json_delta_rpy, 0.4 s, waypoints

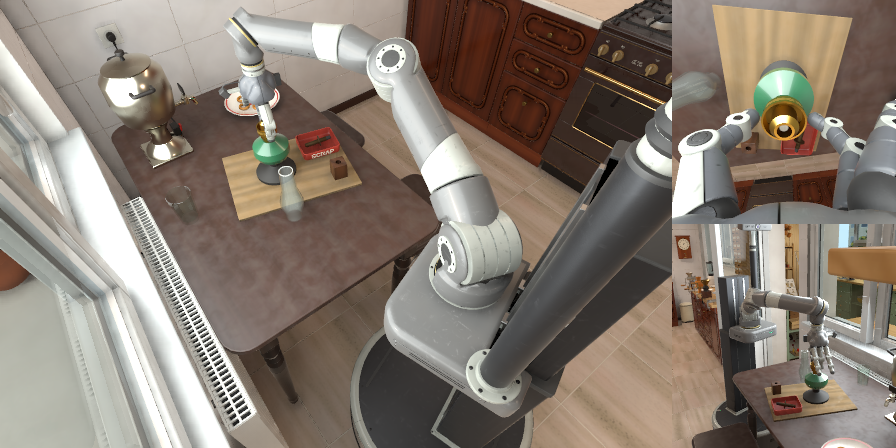R 756 -158 944, 1 0 -100, 84 -54 1, 66, tips 0 -46 175, 30 125 157, 0 44 178, -30 125 157. Base. Camera 1 469 1656, 40 -48 -78, -81 -59 -5

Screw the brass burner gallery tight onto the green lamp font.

{"arm": {"position": {"x": 0.1, "y": -0.2, "z": 0.5}, "rotation": {"roll": -0.2, "pitch": 0.4, "yaw": 44.7}, "thumb": {"thumb_x": 0.0, "thumb_y": 0.4, "thumb_z": 0.0}, "index": {"index_x": 0.0, "index_y": -0.9, "index_z": 0.1}, "middle": {"middle_x": 0.0, "middle_y": 0.7, "middle_z": 0.0}, "ring": {"ring_x": 0.0, "ring_y": 0.0, "ring_z": 0.2}}}
